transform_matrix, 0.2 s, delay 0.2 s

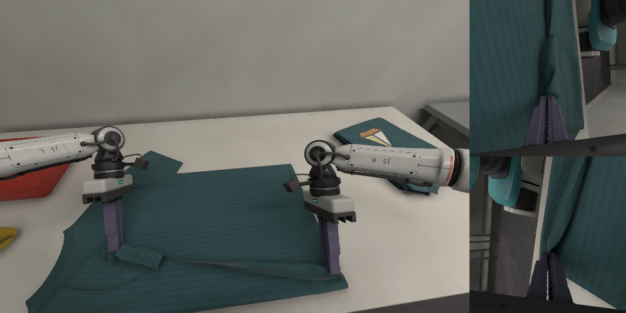R 273 -222 829, -72 -9 -68, 68 8 -73, 4. L 320 293 830, -70 -8 -71, -70 -8 71, 3. Base. Head 0 45. Camera 151 0 1306, 71 0 -71, 0 -100 0
right matrix: -0.119 0.680 -0.724 0.273 0.993 0.082 -0.086 -0.222 0.001 -0.729 -0.685 0.829; gripper: 0.004
left matrix: 0.115 -0.703 -0.702 0.320 -0.993 -0.082 -0.081 0.293 0.000 0.707 -0.707 0.830; gripper: 0.003
base: 0.000 0.000 0.000
head: 0.001 0.786

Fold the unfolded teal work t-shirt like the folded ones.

right matrix: -0.120 0.677 -0.726 0.273 0.993 0.082 -0.087 -0.221 0.001 -0.731 -0.682 0.828; gripper: 0.019
left matrix: 0.116 -0.702 -0.702 0.319 -0.993 -0.082 -0.082 0.293 0.000 0.707 -0.707 0.829; gripper: 0.018
head: 0.000 0.786
